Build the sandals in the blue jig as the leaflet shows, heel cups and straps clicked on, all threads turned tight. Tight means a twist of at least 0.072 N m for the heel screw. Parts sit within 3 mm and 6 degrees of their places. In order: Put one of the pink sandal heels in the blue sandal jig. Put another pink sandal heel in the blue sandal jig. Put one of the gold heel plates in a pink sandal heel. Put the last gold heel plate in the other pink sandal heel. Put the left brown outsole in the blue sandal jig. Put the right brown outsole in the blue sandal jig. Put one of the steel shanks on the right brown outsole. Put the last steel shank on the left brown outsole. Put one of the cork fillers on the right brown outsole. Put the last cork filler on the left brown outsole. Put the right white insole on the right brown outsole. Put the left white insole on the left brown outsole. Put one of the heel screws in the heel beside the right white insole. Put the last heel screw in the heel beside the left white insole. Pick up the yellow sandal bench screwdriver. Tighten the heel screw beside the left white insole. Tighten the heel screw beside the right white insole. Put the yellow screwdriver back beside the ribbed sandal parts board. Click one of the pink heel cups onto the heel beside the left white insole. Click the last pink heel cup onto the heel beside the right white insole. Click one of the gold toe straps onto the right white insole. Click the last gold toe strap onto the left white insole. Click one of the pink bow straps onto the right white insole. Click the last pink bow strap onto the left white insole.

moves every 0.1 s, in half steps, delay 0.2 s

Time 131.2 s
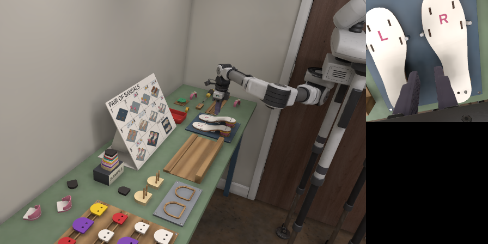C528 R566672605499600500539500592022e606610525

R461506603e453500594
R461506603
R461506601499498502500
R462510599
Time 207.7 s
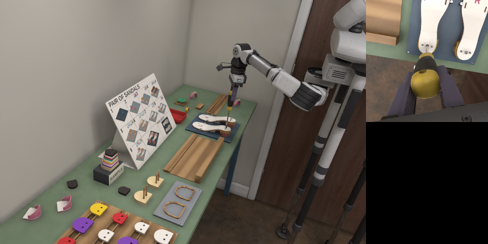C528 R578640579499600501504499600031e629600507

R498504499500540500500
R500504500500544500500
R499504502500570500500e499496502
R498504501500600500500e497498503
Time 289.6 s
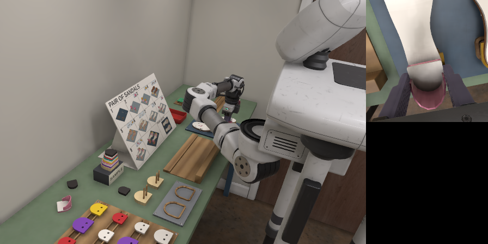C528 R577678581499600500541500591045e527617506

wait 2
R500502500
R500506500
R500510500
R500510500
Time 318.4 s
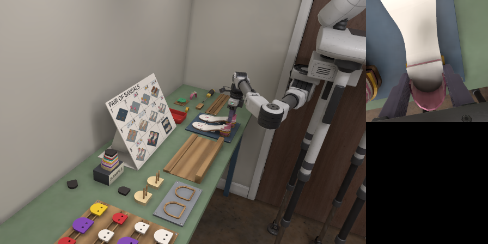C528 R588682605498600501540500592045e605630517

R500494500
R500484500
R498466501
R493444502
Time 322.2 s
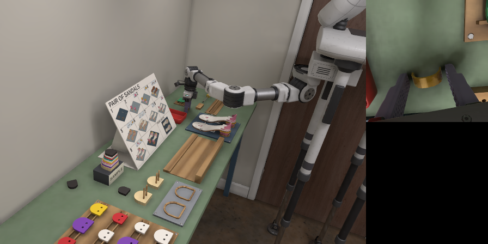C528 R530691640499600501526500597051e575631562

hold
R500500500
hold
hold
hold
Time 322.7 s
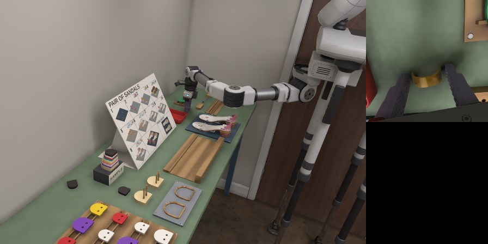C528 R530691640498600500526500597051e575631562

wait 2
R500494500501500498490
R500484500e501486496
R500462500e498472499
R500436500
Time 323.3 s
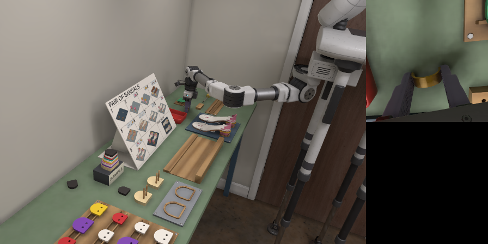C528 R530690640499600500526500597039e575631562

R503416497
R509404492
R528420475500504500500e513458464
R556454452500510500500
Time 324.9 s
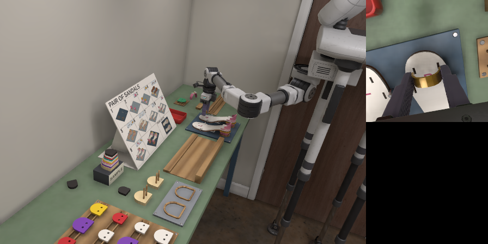C528 R554683620499600501539500592039e588629536

hold
hold
R500504500499498502500
R500508500
R500512500500498500500
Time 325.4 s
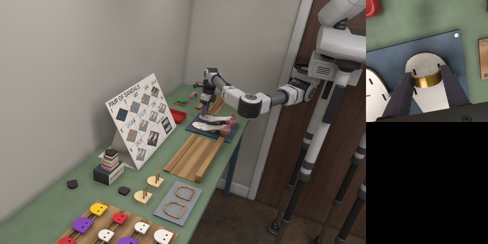C528 R553684620498600501539500592039e588630536

R498512501e501500498
hold
R500502500
hold
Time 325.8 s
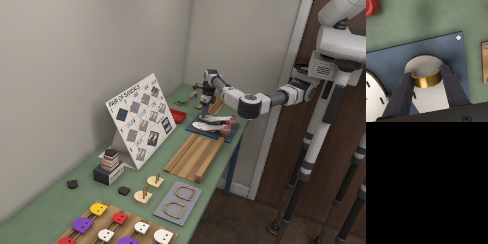C528 R553686620498600501538500593039e588630536

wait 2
R500504500
R501508498
R501510498
R500510500
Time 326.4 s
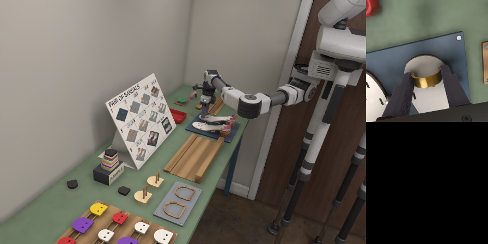C528 R553687620498600501538500593039e588630536

R500516500
R500520500
R500524500
R500528500
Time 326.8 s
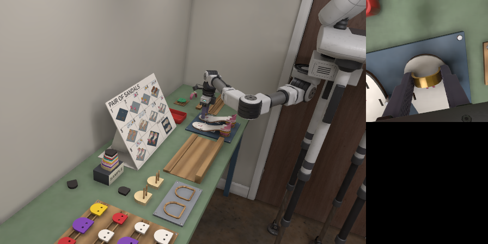C528 R553687620497600501538500593039e588631536

R500532500
R500536500
R500540500
R500544500
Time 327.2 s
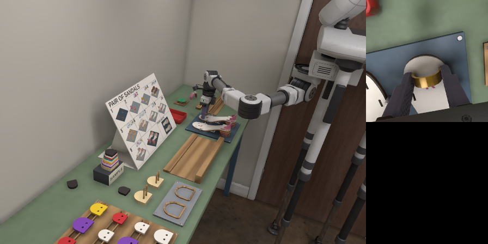C528 R553688620497600501538500593039e588631536

R498504499
hold
hold
hold
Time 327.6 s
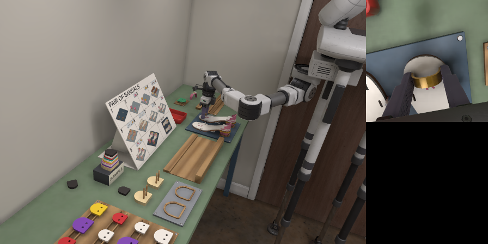C528 R553688620498600501538500593039e588631536

hold
hold
R500498500
R500494500
hold
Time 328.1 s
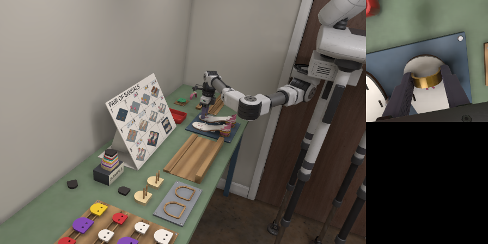C528 R553688620498600501538500593039e588632536

R500496500
hold
hold
R500502500
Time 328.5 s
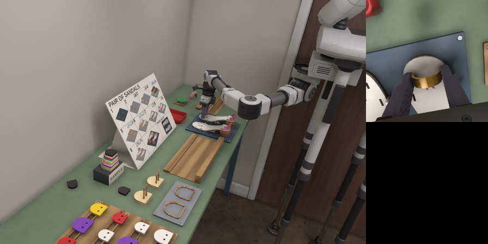C528 R553687620498600501538500593039e588631536

R500504500
R500504500
hold
hold
R500500500500500500510
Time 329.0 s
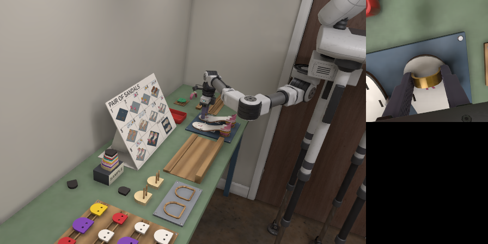C528 R553688620498600501538500593039e588632536

R500500500500500500509
hold
hold
hold
R502492501
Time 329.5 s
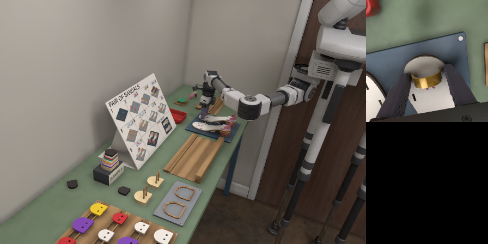C528 R553688620498600501538500593049e588632536

R502482501
R500468500
R498460499
R498462499e498474501
R500474500
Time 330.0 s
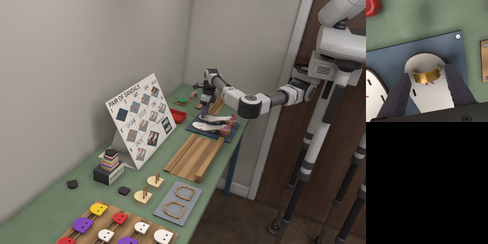C528 R553684620498600501538500593048e588630536

R500488500
hold
hold
hold
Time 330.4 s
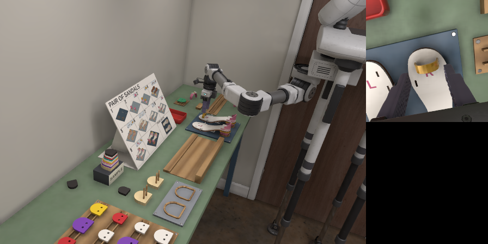C528 R553678620498600501538500593048e587626536

R500488500500500500473
R498474501501502498500
R485456502499512498500
R468450501497528495500
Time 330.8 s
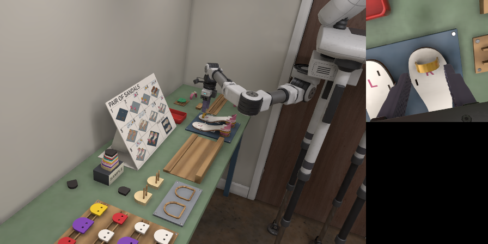C528 R553677620498600501538500592048e587626536

R437462502494550492500
R408482502490570491500
R393496501488582490500e461480576
R389502502488586492500e463478583
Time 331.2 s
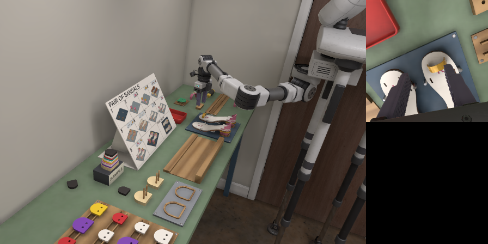C528 R543668620502600498561500579047e584622541

R387502502485586494500e467476588
R387504500484586497500e471482589
R385500501484586499500e477482591
R385502501483588501500e484488587
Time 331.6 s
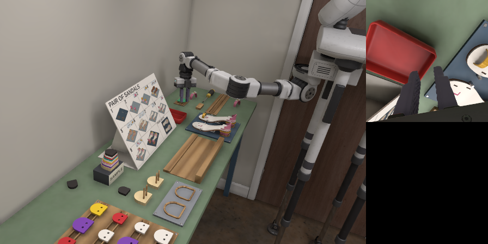C528 R520668620504599486596500528021e576618558

R387508502484590506500e487494578
R395520502486586506500e494504563
R422542502488558505500
R451560502493528504500
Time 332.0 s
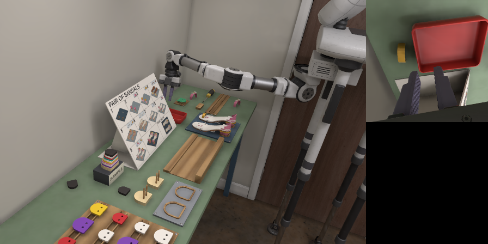C528 R496669621490597476594501465021e572615577

R475556501497510503500
R490538499
R498518499
R500510500
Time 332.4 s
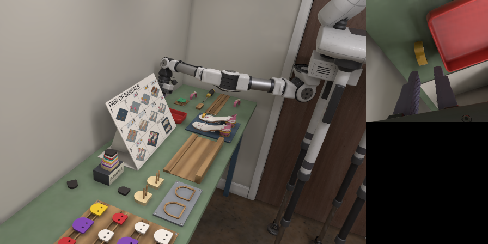C528 R487679621484595474585500447021e572620586

hold
hold
hold
R497508503501502502500
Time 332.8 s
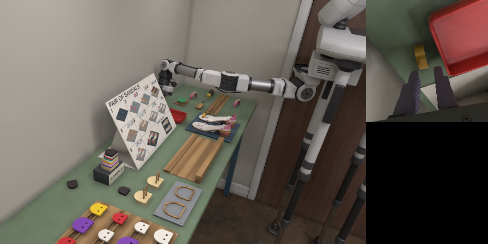C528 R487681621483595474585501447021e571622586

R494516505
R496526505
R498528506
R499526502
R500518500
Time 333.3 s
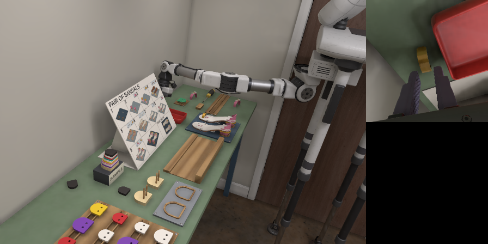C528 R486684622482595475584502446021e571624586

hold
hold
hold
R500500500500502500487
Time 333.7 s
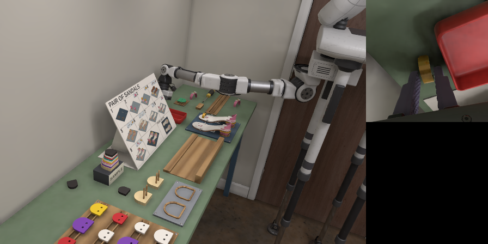C528 R486688622482595475584502446021e572626587

hold
R500500500500500500500
hold
R500500500
hold
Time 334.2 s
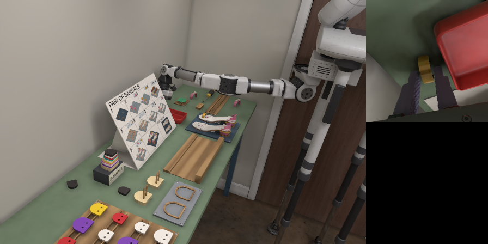C528 R486688622482595475584502446021e572626587

R500494500
R503484503
R509474505
R518466503e501476477
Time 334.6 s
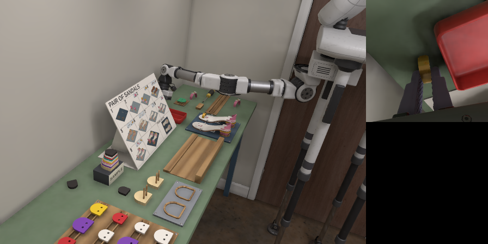C528 R486688622482595475584502446014e572626587

R525464501e500472473
R527464500
R528466498
R526464497
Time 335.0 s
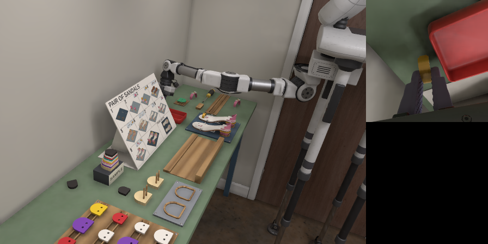C528 R490681623481595475584502446014e572621582

R528466496
R529468494
R528468492
R528468490
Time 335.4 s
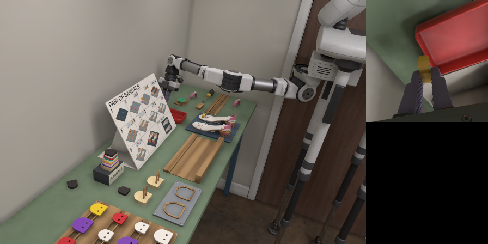C528 R496674622481595475584502446014e572617576

R529470488
R531470488e509476469
R531470486500498500500
R532472483500496500500
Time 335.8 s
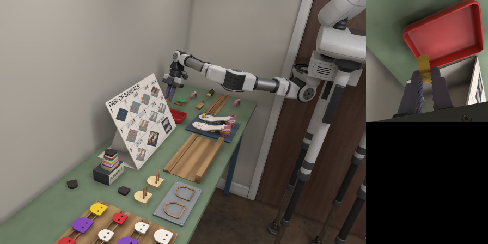C528 R502667620481595475584502446014e574613569

R544480471501494498500
R565492457501492498500
R581502445501490498500e533490416
R589506441499488498500e537490417
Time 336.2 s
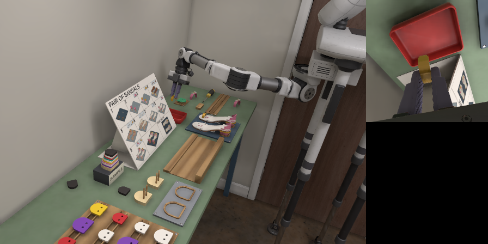C528 R510661616482595475585502448014e576609561

R591506440499488498500e541494420
R591506440501488498500e548480424
R581522445501488498500e546474437
R565548457501490498500e535492452
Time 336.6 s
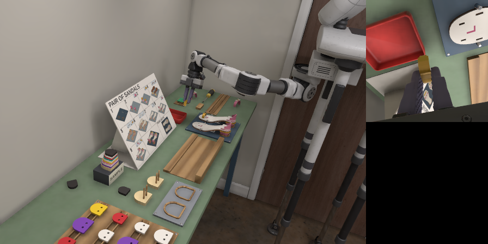C528 R530662603484595473590502455014e587606539

R542568473
R519570487
R504556495
R497538495
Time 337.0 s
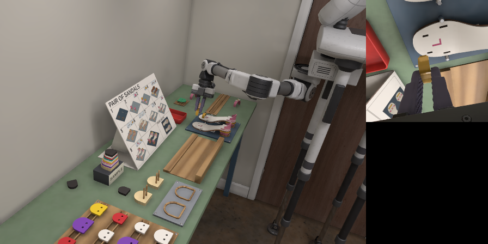C528 R542671595486595472592502460014e592606532

R497520495
R499510498
hold
hold
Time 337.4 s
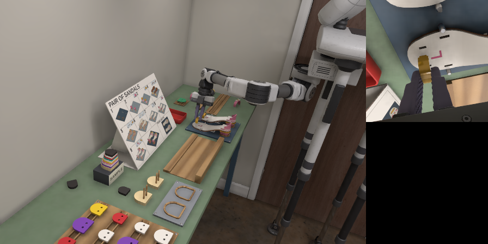C528 R542680594487595472592501460014e591612532

hold
R500502500497498503500
R501504502494498505500
R501506504495500503500
R501508502496500501500
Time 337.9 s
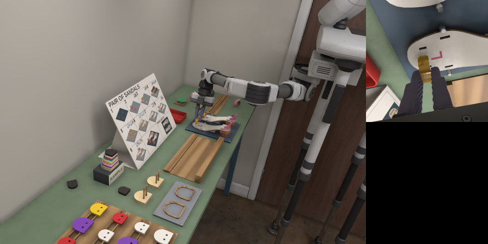C528 R542680594486595472592502461014e591612532

hold
hold
hold
R500502500
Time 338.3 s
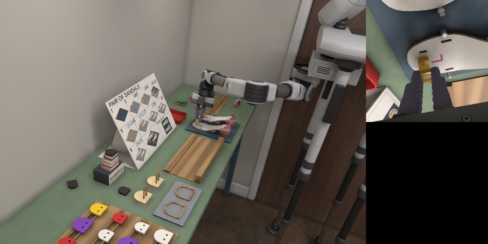C528 R542682594485594469592502461014e590612533

R500506500502500501500
R500508500
R500510500
R500510500e500498500
R500510500
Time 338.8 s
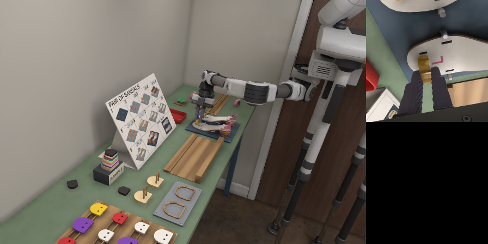C528 R542683594485594469592502461014e590613533

R501510498
R499512498
R499514498
R499518498
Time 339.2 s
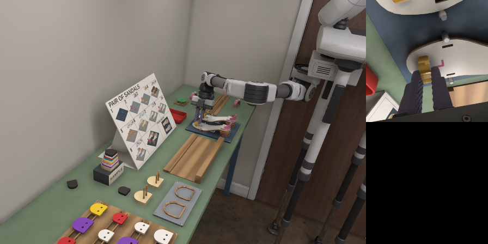C528 R542685594485594470592502461014e590613533

R499522496
R499526496
R497530495
R497534495
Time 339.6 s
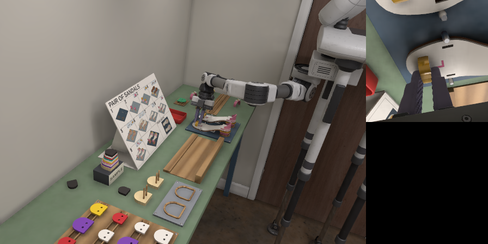C528 R542685594484594470592503461014e590613533

hold
R497536495
hold
R498504501501500498500
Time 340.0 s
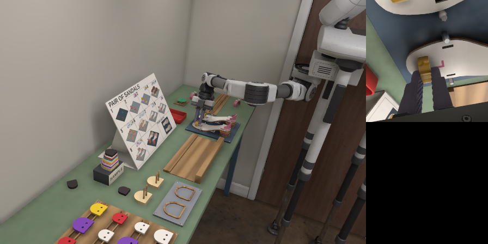C528 R542685594484594469592503461014e590613533

R498504499
hold
hold
hold
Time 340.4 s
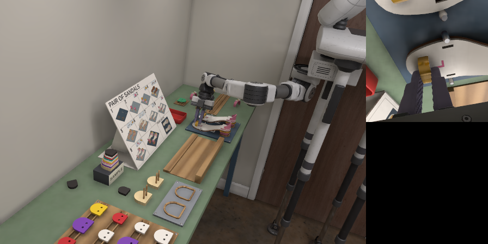C528 R542685594484594469592503461014e590613533

hold
R500500500502500499500
R500494500
hold
hold
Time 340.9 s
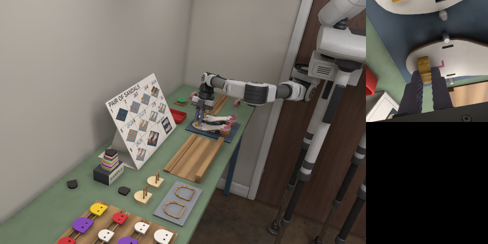C528 R542685594484594469592503461014e590613533

hold
hold
R500502500498500499500
R500504500496500499500
R500504500
